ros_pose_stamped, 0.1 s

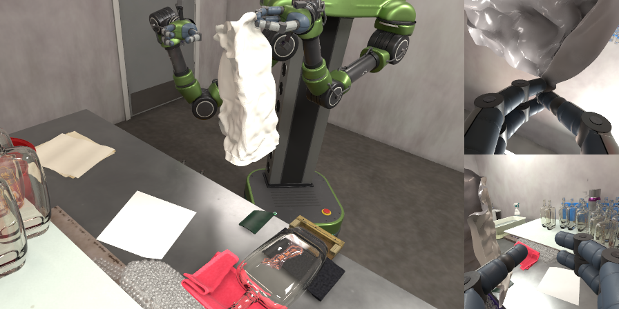R 360 -590 1142, 100 -6 0, -6 -100 0, 30, tips 0 -24 145, 12 23 147, -12 23 146. L 542 -402 1237, 48 -88 0, 86 47 -18, 0, tips 0 4 146, 12 -4 147, -12 -2 147. Camera 1350 -570 1403, -83 13 -55, 11 99 7
right_pose: {position: {x: 0.3605, y: -0.5897, z: 1.1425}, orientation: {x: 0.706, y: -0.019, z: 0.708, w: 0.021}}
right_gripper: {position: 0.0299}
right_thumb: {thumb_x: 0.0000, thumb_y: -0.0239, thumb_z: 0.1452}
right_index: {index_x: 0.0115, index_y: 0.0226, index_z: 0.1465}
right_middle: {middle_x: -0.0115, middle_y: 0.0234, middle_z: 0.1464}
left_pose: {position: {x: 0.5418, y: -0.4023, z: 1.2372}, orientation: {x: 0.305, y: 0.639, z: -0.414, w: 0.572}}
left_gripper: {position: 0.0000}
left_thumb: {thumb_x: 0.0000, thumb_y: 0.0041, thumb_z: 0.1458}
left_index: {index_x: 0.0115, index_y: -0.0041, index_z: 0.1468}
left_middle: {middle_x: -0.0115, middle_y: -0.0025, middle_z: 0.1469}

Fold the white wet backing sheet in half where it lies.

right_pose: {position: {x: 0.3607, y: -0.5895, z: 1.1423}, orientation: {x: 0.706, y: -0.019, z: 0.708, w: 0.021}}
right_index: {index_x: 0.0115, index_y: 0.0222, index_z: 0.1465}
right_middle: {middle_x: -0.0115, middle_y: 0.0233, middle_z: 0.1463}
left_pose: {position: {x: 0.5590, y: -0.4363, z: 1.2375}, orientation: {x: 0.318, y: 0.631, z: -0.427, w: 0.564}}
left_thumb: {thumb_x: 0.0000, thumb_y: -0.0202, thumb_z: 0.1311}
left_index: {index_x: 0.0115, index_y: 0.0147, index_z: 0.1371}
left_middle: {middle_x: -0.0115, middle_y: 0.0170, middle_z: 0.1367}
